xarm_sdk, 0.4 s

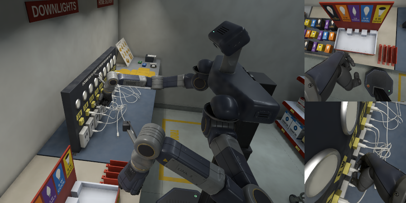R 706 -206 175, 45 47 -76, 0 -85 -53, 0, tips 17 36 105, 19 57 107, 7 44 71, -10 40 63, -21 40 57. L 355 384 301, -27 -51 -82, -69 -49 53, 11, tips 18 -29 106, 18 -66 107, 6 -44 74, -10 -40 66, -21 -39 60. Base. Camera 312 802 850, 4 -86 -50, -99 -9 8
right.set_servo_cartesian([706.4, -206.1, 174.9, -145.3, -22.7, -15.0])
right.set_gripper_position(0)
right.move_thumb(17.5, 35.7, 105.2)
right.move_index(18.5, 57.2, 107.2)
right.move_middle(6.6, 43.5, 71.2)
right.move_ring(-9.6, 40.0, 63.0)
right.move_little(-21.1, 39.6, 56.6)
left.set_servo_cartesian([355.4, 384.2, 300.6, 146.9, -12.6, -46.8])
left.set_gripper_position(97)
left.move_thumb(17.9, -28.8, 106.0)
left.move_index(17.7, -65.6, 107.5)
left.move_middle(6.5, -43.9, 74.3)
left.move_ring(-9.6, -40.0, 65.9)
left.move_little(-21.4, -39.2, 59.9)
base.move(0.0, 0.0, 0.0)

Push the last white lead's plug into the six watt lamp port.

right.set_servo_cartesian([711.2, -202.7, 178.5, -145.3, -22.7, -15.0])
right.move_thumb(21.5, 61.6, 87.2)
right.move_index(24.6, 32.1, 87.1)
right.move_middle(6.6, 43.5, 66.2)
right.move_ring(-9.6, 39.9, 58.2)
right.move_little(-21.0, 40.2, 53.4)
left.set_servo_cartesian([355.2, 384.3, 300.6, 146.9, -12.7, -46.8])
left.set_gripper_position(99)
left.move_thumb(18.2, -28.6, 106.3)
left.move_index(17.2, -65.8, 107.8)
left.move_middle(6.6, -43.9, 73.8)
left.move_ring(-9.7, -40.6, 66.4)
left.move_little(-21.2, -39.2, 60.0)
base.move(0.1, 0.0, 0.0)
